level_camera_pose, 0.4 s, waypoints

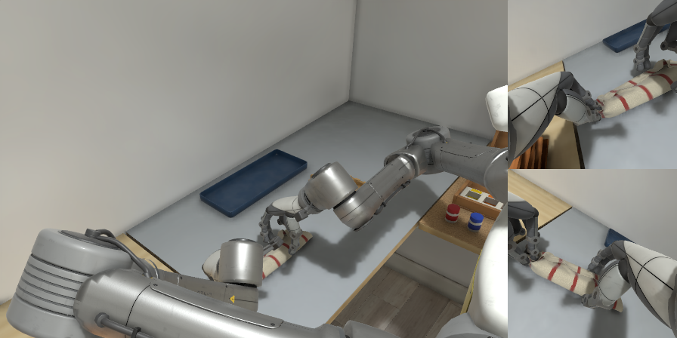R 30 696 761, -10 99 -9, -69 -1 72, 56, tips 13 15 134, 25 87 136, 7 87 135, -11 44 71. L -72 724 661, 19 96 19, 70 0 -72, 0, tips 17 -40 136, 26 -54 135, 7 -54 135, -11 -44 68. Base. Camera 747, -2 54 84, 100 5 0
R508674440490599491431499572056t500500500i500500500m500500500r500500500 L482681415519596519570500428000t500500500i500500500m500500500r500500500 B500500500

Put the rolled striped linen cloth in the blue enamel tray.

R507679440490599491430499571056t500500501m500499500 L483667416524594524570500428000t503474491i496510496m499508495r500499495
